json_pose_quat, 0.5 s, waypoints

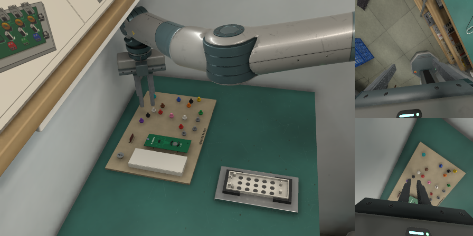R 317 -872 75, -2 0 -100, -74 67 1, 20. L 414 155 324, 0 0 -100, 0 -100 0, 128. Base. Camera 921 -188 785, -55 -52 -65, -65 76 -5
{"right": {"position": [0.317, -0.872, 0.075], "rotation": [0.007, 0.405, -0.914, -0.005], "gripper": 0.020}, "left": {"position": [0.414, 0.155, 0.324], "rotation": [0.001, 1.000, 0.000, -0.001], "gripper": 0.128}, "base": [0.000, 0.000, 0.000]}

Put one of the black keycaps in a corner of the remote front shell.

{"right": {"position": [0.320, -0.875, 0.051], "rotation": [0.007, 0.438, -0.899, 0.001]}, "left": {"position": [0.413, 0.156, 0.324]}, "base": [0.000, 0.000, 0.001]}
